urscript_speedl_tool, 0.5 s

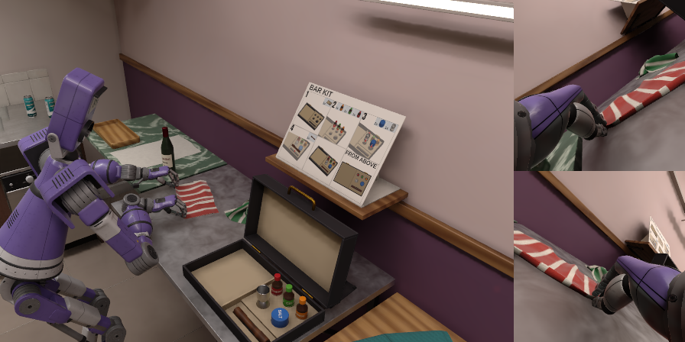R -321 1056 1546, 59 79 17, 76 -62 22, 0, tips 14 37 124, 21 51 126, 4 52 125, -13 52 123. L -389 1055 1783, 60 78 18, -75 62 -21, 0, tips 15 -37 125, 21 -51 126, 4 -52 125, -13 -50 122. Base. Camera 1077, 0 48 88, 100 0 0

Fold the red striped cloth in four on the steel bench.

speedl(in_tool([0.000, 0.000, 0.000, 0.00, 0.00, 0.00]), a=5) # right
rq_move(82) # right
set_thumb([0.000, -0.067, 0.000]) # right
set_index([-0.001, 0.043, -0.002]) # right
set_middle([0.001, 0.040, -0.002]) # right
set_ring([0.001, 0.040, -0.004]) # right
speedl(in_tool([0.000, 0.000, 0.000, 0.00, 0.00, 0.00]), a=5) # left
rq_move(181) # left
set_thumb([-0.001, 0.042, 0.004]) # left
set_index([-0.001, -0.030, 0.000]) # left
set_middle([0.000, -0.022, 0.001]) # left
set_ring([0.000, -0.019, -0.001]) # left
set_base([0.000, 0.000, 0.000])
